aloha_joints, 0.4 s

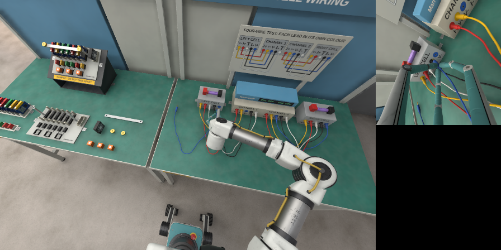R joints 115 32 -103 105 -140 69 87, 778 -62 72, 84 -1 -54, -54 0 -84, 7, tips 0 -9 199, 9 4 199, -9 5 199. Torso joints 190. Base. Camera 231 6 889, 47 10 -88, 20 -98 -1
[2.000, 0.562, -1.805, 1.828, -2.443, 1.212, 1.525, 0.04, 0.000, -0.009, 0.199, 0.009, 0.004, 0.199, -0.009, 0.005, 0.199, 0.190, 0.000, 0.000, 0.000]

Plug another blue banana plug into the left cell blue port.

[1.961, 0.555, -1.816, 1.779, -2.481, 1.171, 1.515, 0.02, 0.000, -0.009, 0.199, 0.007, 0.004, 0.198, -0.007, 0.005, 0.198, 0.190, 0.000, 0.000, -0.001]
